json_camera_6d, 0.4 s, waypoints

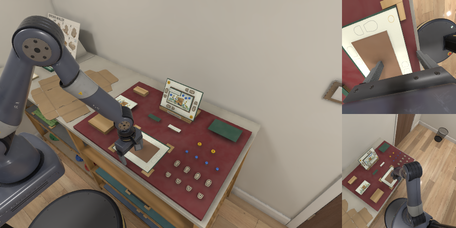R -169 175 876, 2 72 70, -59 57 -57, 95. Base. Camera 764, -1 -72 -69
{"arm": {"position": [-0.169, 0.175, 0.876], "rotation": [0.808, 0.397, -0.436, -0.589, 0.573, -0.570], "gripper": 0.095}, "base": [0.000, 0.000, 0.000]}

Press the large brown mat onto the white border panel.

{"arm": {"position": [-0.169, 0.167, 0.868], "rotation": [0.807, 0.399, -0.435, -0.591, 0.563, -0.578], "gripper": 0.095}, "base": [0.000, 0.000, 0.000]}
